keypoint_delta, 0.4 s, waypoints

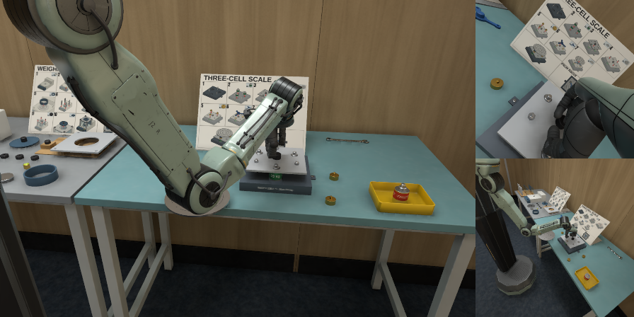R 105 463 983, 1 100 0, -1 0 100, 7, tips 22 38 129, 24 75 131, 8 52 90, -13 48 80. Base. Camera 1405, 0 44 90, 100 0 0

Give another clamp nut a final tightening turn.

R482502504507500503485500497t500500500i500500500m500500500r500500501 B500500500
